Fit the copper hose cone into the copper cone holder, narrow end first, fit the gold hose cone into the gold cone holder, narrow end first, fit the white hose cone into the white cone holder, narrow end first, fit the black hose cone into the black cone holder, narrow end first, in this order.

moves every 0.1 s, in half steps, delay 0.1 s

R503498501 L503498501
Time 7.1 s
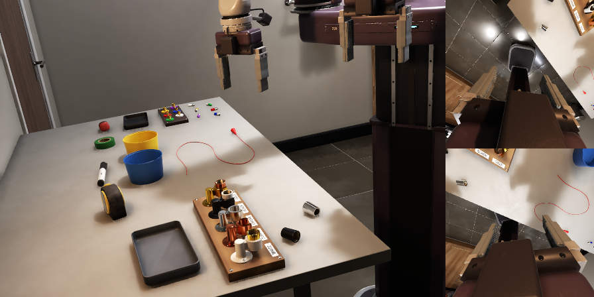C521 R502568527500600500421500561094e525449547 L565552480501600501421500562094e599438500

R502504499
R499516496500502500481
R493528483499510503500
R484540463500522504483
R472546444500530504500
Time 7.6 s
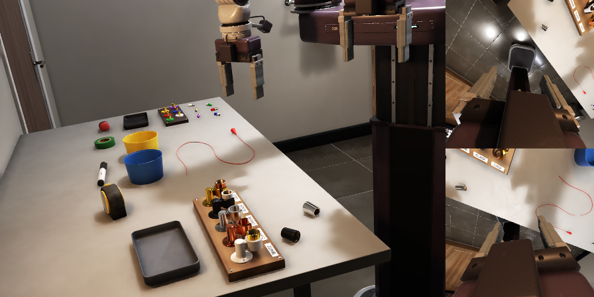C521 R500575523498600500426499567058e521454542 L565552480501600501421500562094e599438500

R466546429497534503489
R463544422495534504500
R461542421496534506500
R461544423496536506500
R464548424494538507500
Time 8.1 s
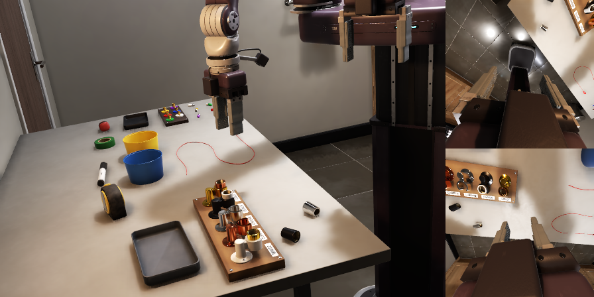C521 R489587502495600500452498588047e515470528 L565552480501600501421500562094e599437500

R468552433493536505500
R477558451495532504500
R487550471495522504500
R496534489
R500518500
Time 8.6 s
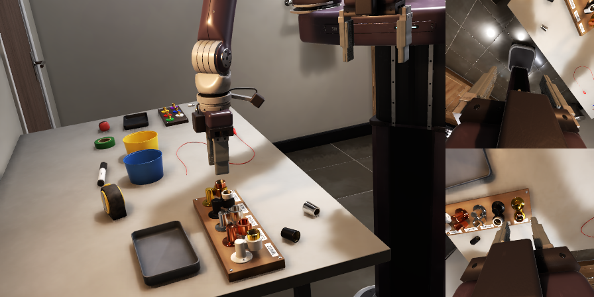C521 R483601490492600498474500597047e511486520 L565552480501600501421500562094e599437500

hold
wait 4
R503498501
hold
R503496501
R503496501
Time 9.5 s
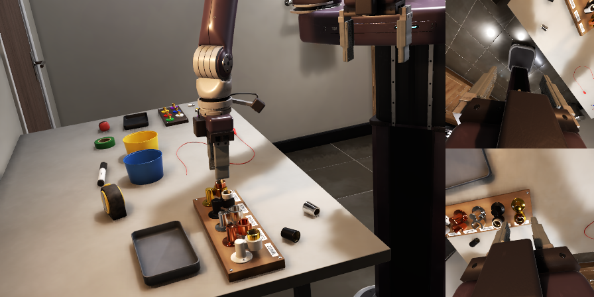C521 R483602490492600498474500597047e511486520 L565552480501600501421500562094e599437500

hold
hold
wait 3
R500504500500502500496
R498512501500502500493
R498520501
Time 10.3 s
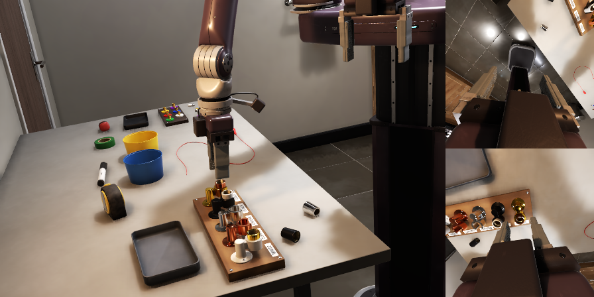C521 R483603490492600498475500597040e511488520 L565552480501600501421500562094e599437500

R498526501
R498522501
R501514502
R503506501
R503500501501500502497
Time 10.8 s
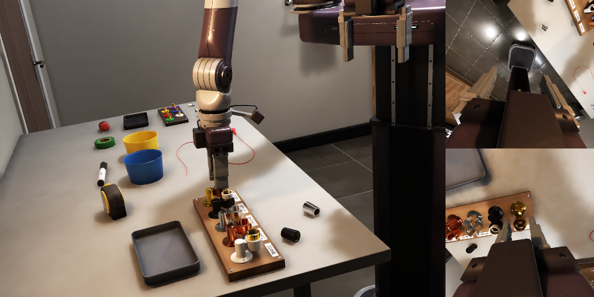C521 R482609490492600498475500597040e510493519 L565552480501600501421500562094e599437500

R503498501501500502497
R503498501500500500463
hold
hold
hold
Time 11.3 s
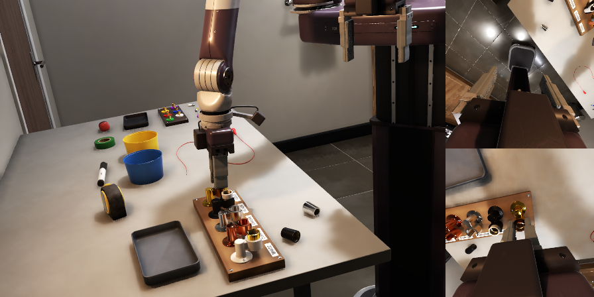C521 R482609490491600498475500597022e510493519 L565552480501600501421500562094e599437500

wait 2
R501486502
R501470502
R502444499
R506428489
R515444456
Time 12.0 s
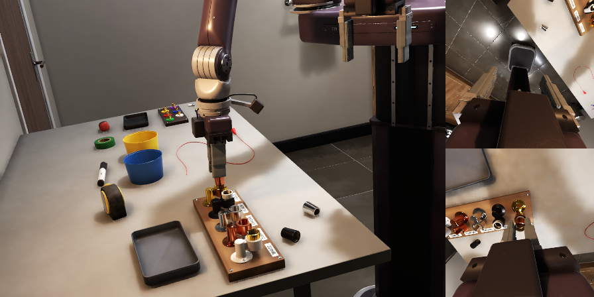C521 R482600490491600498475500597022e511487520 L565552480501600501421500562094e599437500

R523472422
R527488404
R529496398
R529500398
R529502405
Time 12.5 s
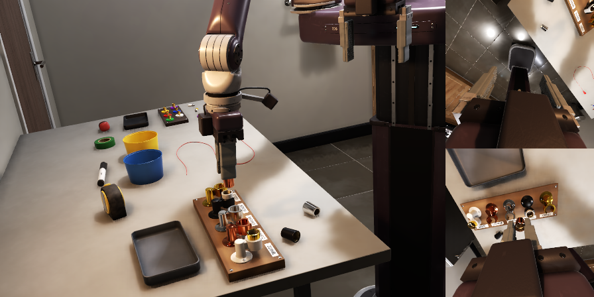C521 R489594464492600499475499597022e520492510 L565552480501600501421500562094e599437500

R527512414
R521524432
R513530461
R504528488
R500516500
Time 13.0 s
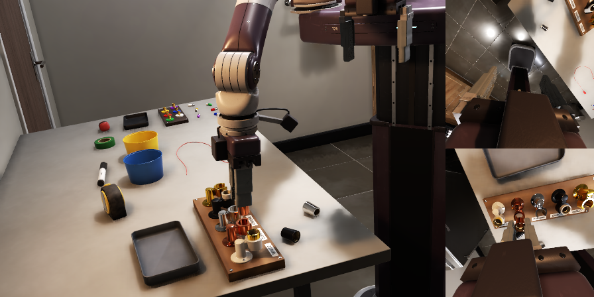C521 R494600449491600499475499597022e523509504 L565552480501600501421500562094e599437500

hold
hold
hold
hold
hold
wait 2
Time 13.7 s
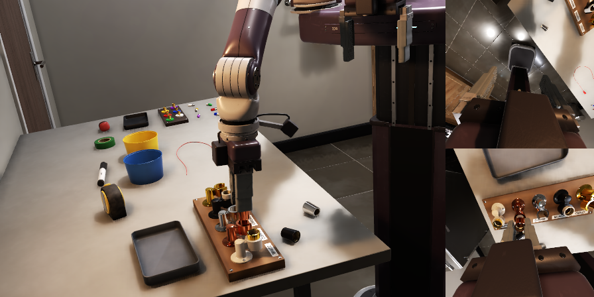C521 R493601449491600498475500597022e523509504 L565552480501600501421500562094e599437500

hold
R501498504
hold
R501496504
hold
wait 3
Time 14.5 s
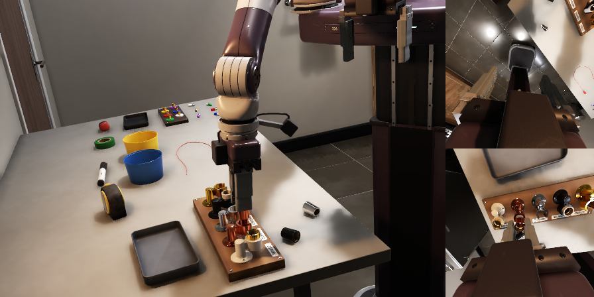C521 R493601449491600498475500597022e523508504 L565552480501600501421500562094e599437500

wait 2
R501504502
R500510500
R500514500498500501500
R501518502
R501520504
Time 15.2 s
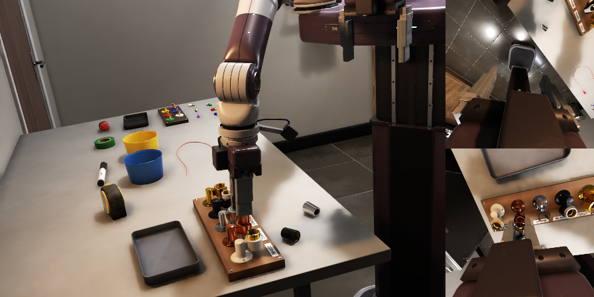C521 R493605449491600498475500597022e523512504 L565552480501600501421500562094e599437500

R501520504
R501518504
R501514504
R501510504
R501508504
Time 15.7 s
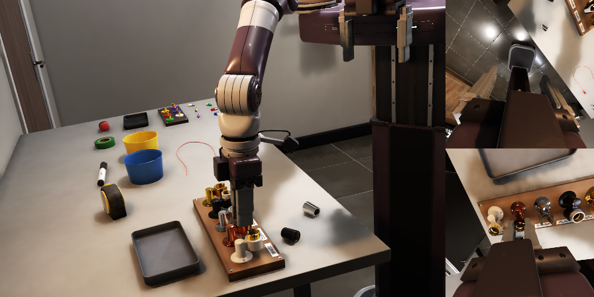C521 R493608449491600497475500597022e523517504 L565552480501600501421500562094e599437500

hold
R501508504
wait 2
R501502504
R501496504
hold
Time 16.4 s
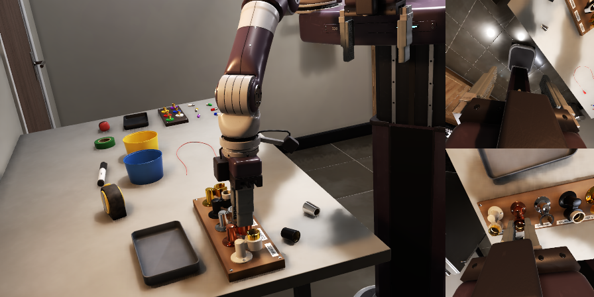C521 R493609449491600497475500597022e523516504 L565552480501600501421500562094e599438500

hold
hold
R501496504500500500524
hold
hold
hold
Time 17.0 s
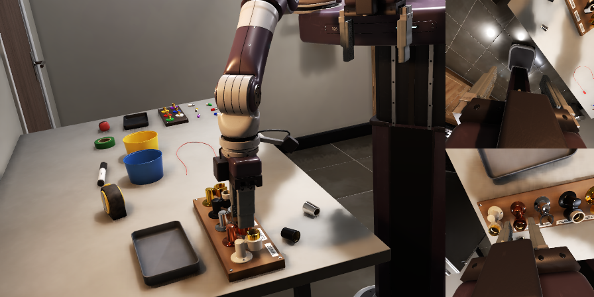C521 R493608449491600497475500597046e523516504 L565552480501600501421500562094e599437500

R501490502
R501478502
R502458499500496500500
R504432494499490503500
R508424477496472506500
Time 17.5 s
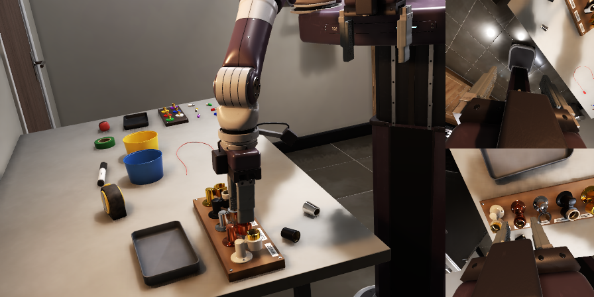C521 R493602448491600497473500596046e523507504 L565552480501600501421500562094e599437500

R513436452494448511500
R515474438491438514500
R513522446493444516500
R508544465494460511500
R505540485496482506500
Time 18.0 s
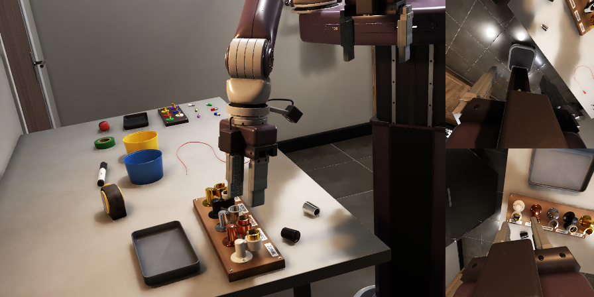C521 R496595435484598486433500574046e528511502 L565552480501600501421500562094e599437500

R501524497
R501510504
hold
hold
hold
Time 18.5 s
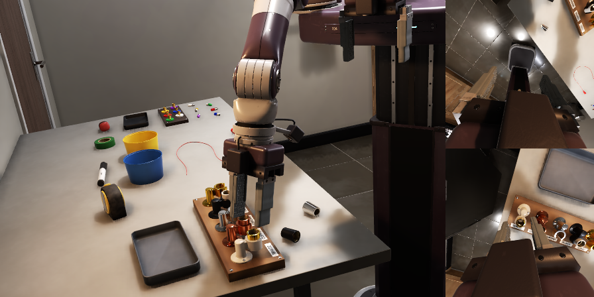C521 R496600434483597484430499571046e528514502 L565552480501600501421500562094e599437500

hold
hold
hold
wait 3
R501504502500498500497
R498512501
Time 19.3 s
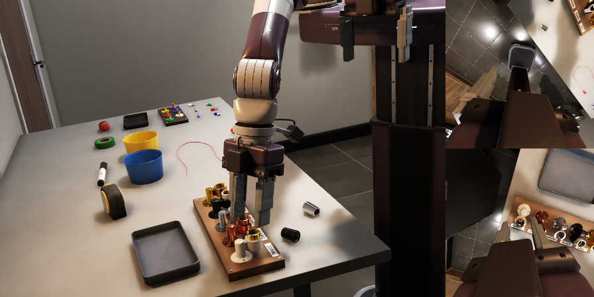C521 R496601434483597484429499571042e528515502 L565552480501600501421500562094e599437500

R498522501499500498497
R501528502499500498495
R501524502
R501516504
R501508504
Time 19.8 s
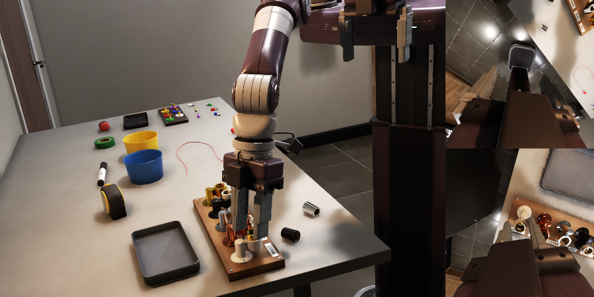C521 R496607434484597484429500571038e528524503 L565552480501600501421500562094e599437500

hold
hold
R501496502500500500462
hold
hold
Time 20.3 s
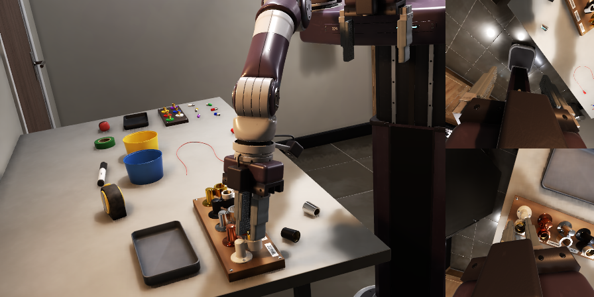C521 R496607434484597484429500571022e528525503 L565552480501600501421500562094e599437500

R501498504
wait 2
R501484504
R501468504
R499442509
R497426520
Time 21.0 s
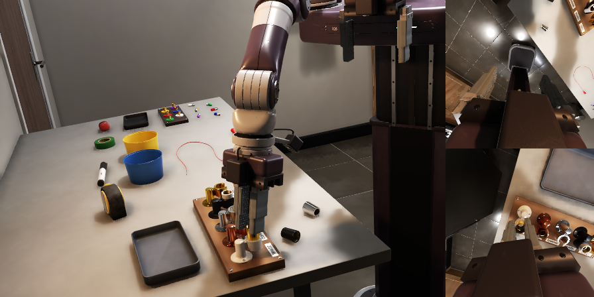C521 R495601434484597483429500570022e528515502 L565552480501600501421500562094e599437500

R488444556
R479472590
R475490606
R474496609
R473498607
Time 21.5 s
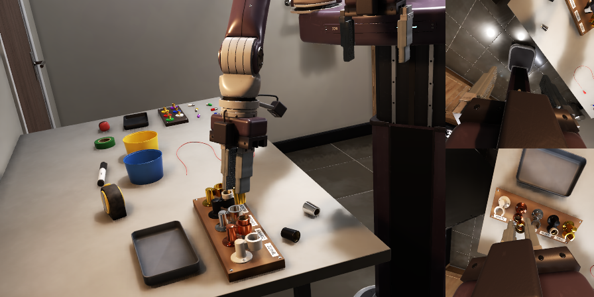C521 R490594456484597483429501570022e522490510 L565552480501600501421500562094e599437500

R472498605
R473496607
R476500604
R478512592
R480524576
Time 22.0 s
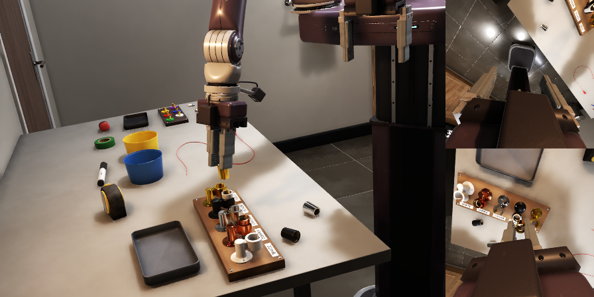C521 R483595484484597483429501570022e515480522 L565552480501600501421500562094e599437500

R488528546
R496526517
R501516504
hold
hold
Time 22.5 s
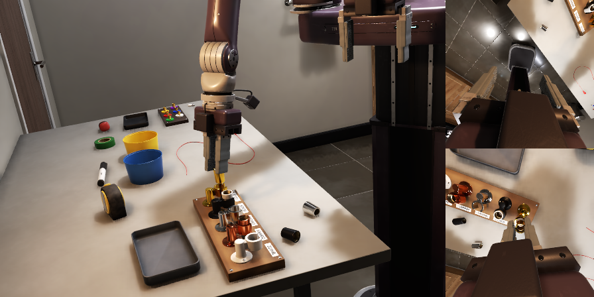C521 R482601489484597484429500570022e512484523 L565552480501600501421500562094e599437500

hold
hold
hold
hold
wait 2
R502498499
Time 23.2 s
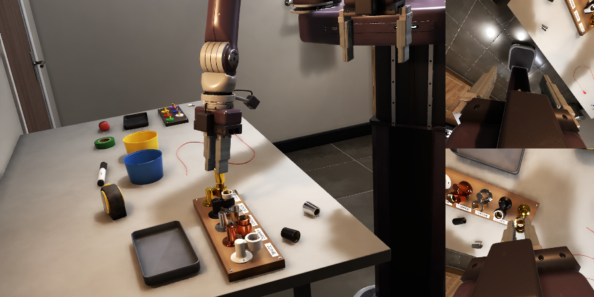C521 R482601489484597484429500570022e512484523 L565552480501600501421500562094e599437500

hold
hold
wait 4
R502504499
R502512499503500501500
R500516500
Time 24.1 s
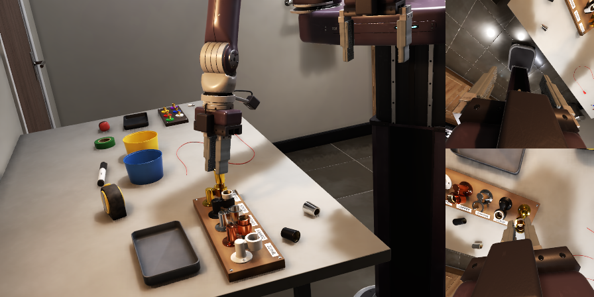C521 R482602489484597484429500570022e512485523 L565552480501600501421500562094e599437500

R500518500500500500500
R503522501
R503520501
R503516501
R503514501
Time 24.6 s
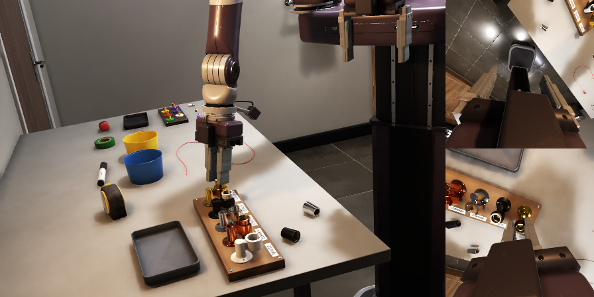C521 R481607489484598485429499570022e511490522 L565552480501600501421500562094e599437500

R503510501
R503508501
R503510501
hold
hold
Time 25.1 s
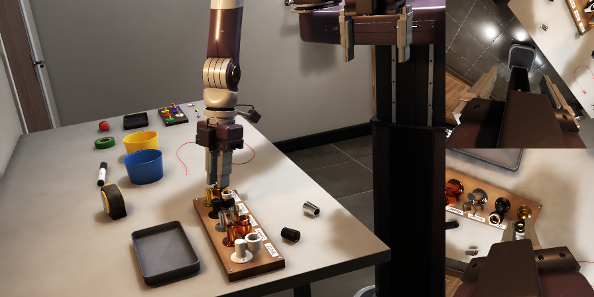C521 R481609489484597485429499570022e511491522 L565552480501600501421500562094e599438500

hold
R503502501
R503496501
R503494501
L503498503
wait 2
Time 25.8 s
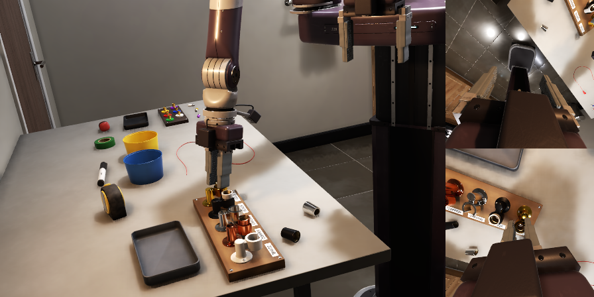C521 R481609489484598485429499570022e511491522 L564552480501600501421500562094e599437500

hold
hold
R503494501500500500524
hold
hold
hold
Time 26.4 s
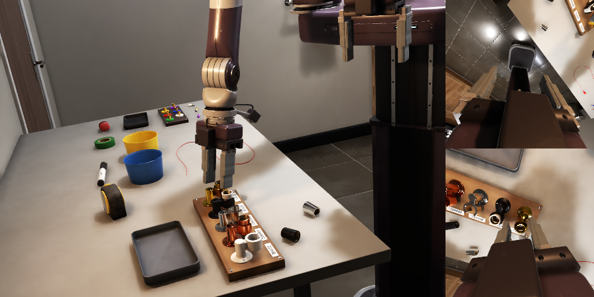C521 R481608489484598485429499570046e511490522 L565552480501600501421500562094e599437500

R503494501
R503480501498500501500
R503458492497500503500
R507436478495502504500
R514444458495500504500
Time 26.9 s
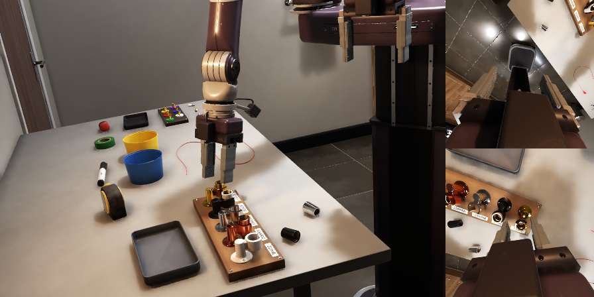C521 R482602487483597483429499571046e514484523 L564552480501600501421500562094e599437500

R522478436
R519510439
R513524467
R505520492
R503510501
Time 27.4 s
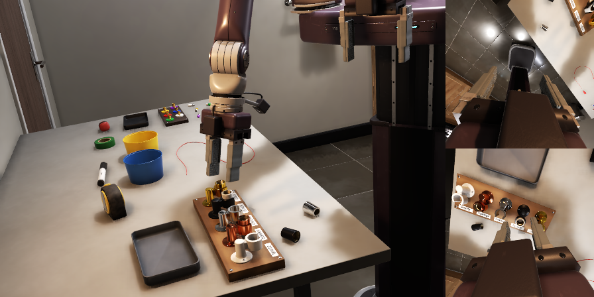C521 R485600475481597482429499571046e518488518 L565552480501600501421500562094e599437500

hold
hold
hold
hold
hold
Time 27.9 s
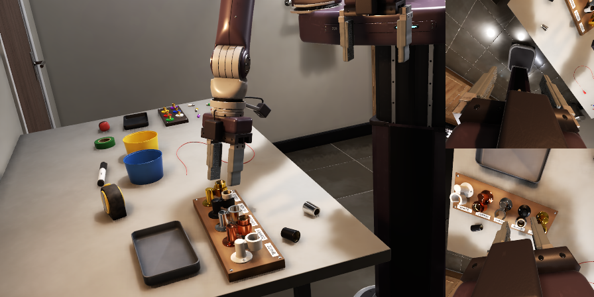C521 R485601475481597482429500570046e518488518 L565552480501600501421500562094e599437500

hold
hold
hold
hold
R501504502500502500497
R501514502
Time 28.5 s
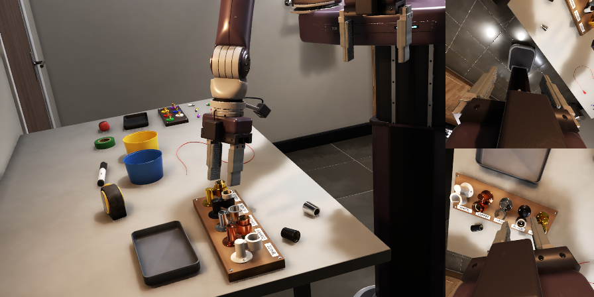C521 R485601475481597482429500571043e517488518 L565552480501600501421500562094e599437500

R501522502500500500497
R500526500500500500495
R501524502
R501516502
R501506502
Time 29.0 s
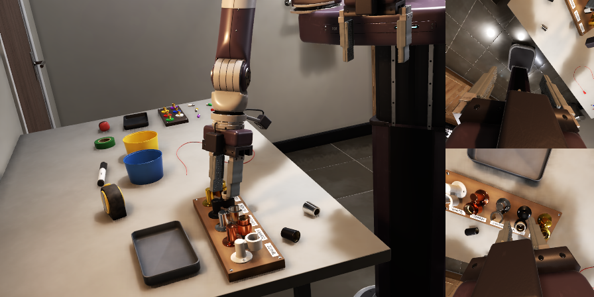C521 R485608475482597482430500571038e517494517 L565552480501600501421500562094e599437500

hold
hold
R503498501500500500462
hold
hold
hold
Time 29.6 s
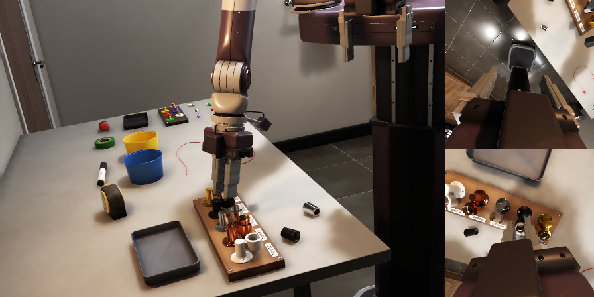C521 R485608475481597482430500571022e517494517 L565552480501600501421500562094e599437500

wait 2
R501486502
R501468502
R502442499
R505428490
R513444456
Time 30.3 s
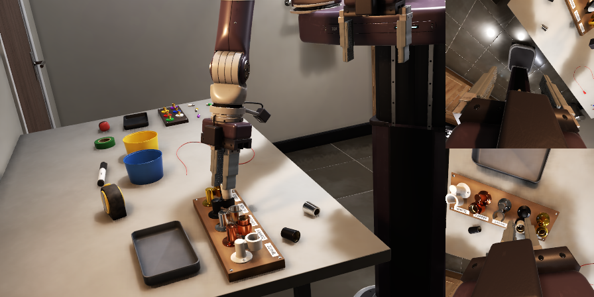C521 R485599475481597482430500571022e518485518 L565552480501600501421500562094e599437500

R523470422
R529488403
R529496398
R529498398
R529500403
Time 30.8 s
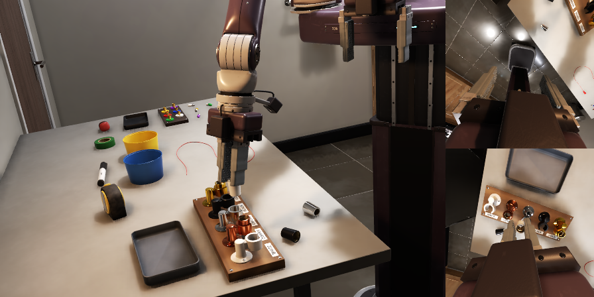C521 R491593452482597483430499571022e525494508 L565552480501600501421500562094e599437500

R525512415
R521524432
R513530461
R506528487
R500514500
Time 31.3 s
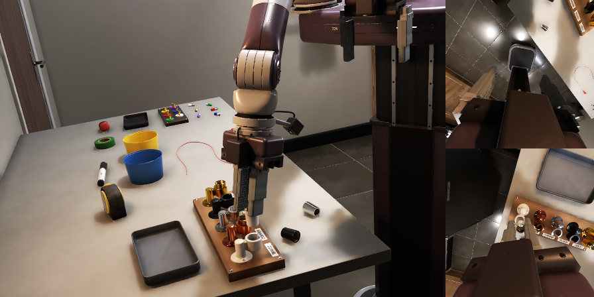C521 R496598434482597483430499571022e529513502 L565552480501600501421500562094e599437500

R499502503
hold
hold
hold
hold
R500498504
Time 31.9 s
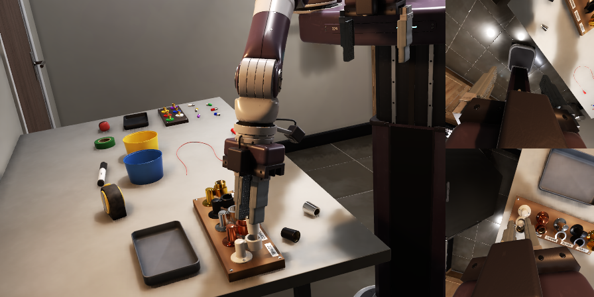C521 R496600434482597482430500571022e529514502 L565552480501600501421500562094e599437500

hold
hold
hold
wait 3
R499504503
R499510503
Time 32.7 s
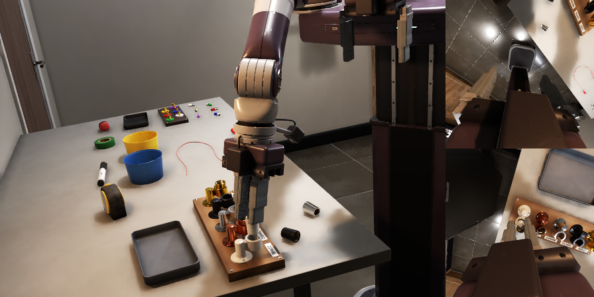C521 R496600434482597482430500571022e528514502 L565552480501600501421500562094e599437500

R501516502
R501520502
R501520502
R501520504
R501518504
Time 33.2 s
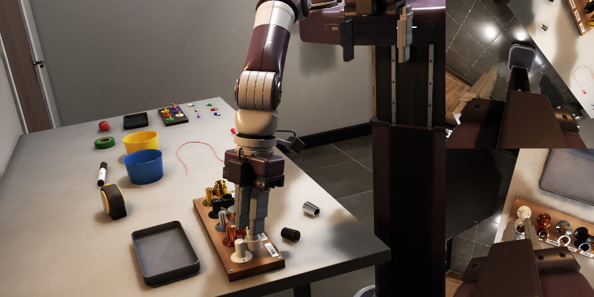C521 R496606434482597482430500571022e528521503 L565552480501600501421500562094e599437500

R501514504
R500508504
R500510504
hold
hold
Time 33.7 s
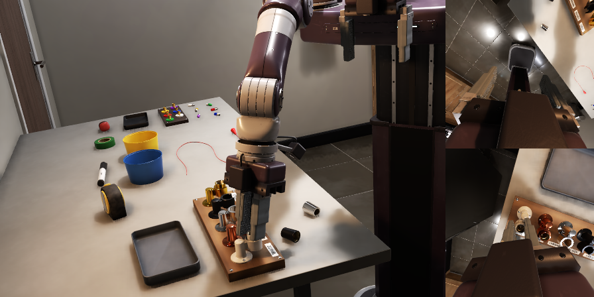C521 R496608434481597482430500571022e529524503 L565552480501600501421500562094e599437500

R501502504
R501496504
hold
hold
hold
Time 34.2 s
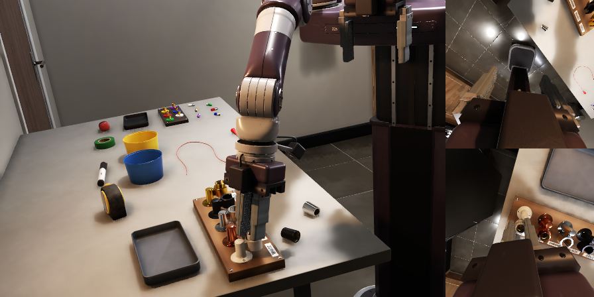C521 R496608434482597482430500571022e529523503 L565552480501600501421500562094e599437500

hold
R501494504501500502524
hold
R501496504
hold
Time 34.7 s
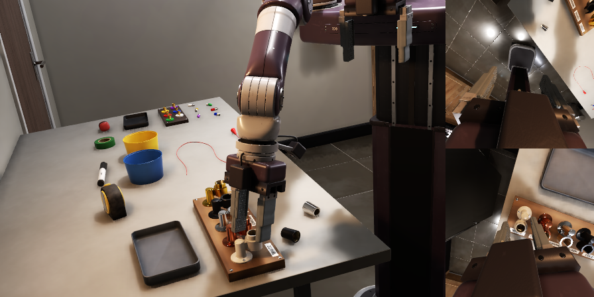C521 R496607434481597482430499571046e529522503 L565552480501600501421500562094e599437500

R501496502 L501502502
R501488502 L500512500501500497500
R500478506 L495526498504496494489
R496458519505498496500 L482544488507478491500
R492440535512498493500 L468560478509458490476
